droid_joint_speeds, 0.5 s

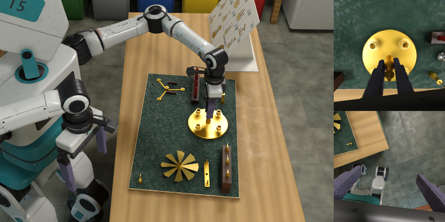R joints 153 32 -122 89 -40 99 -134, 398 -188 1197, 0 0 -100, 0 -100 0, 128. L joints 106 55 -106 80 -80 89 -126, 520 383 943, 0 -1 -100, -51 86 0, 21. Torso joints 332. Base. Camera 888 -716 2137, -31 62 -72, 88 47 2

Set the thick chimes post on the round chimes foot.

[0.00, 0.01, 0.00, 0.01, 0.00, 0.00, 0.00, 0.00, -0.01, 0.00, 0.02, 0.01, -0.01, 0.01, -1.14, 0.72, 0.000, 0.000, 0.000, 0.000]
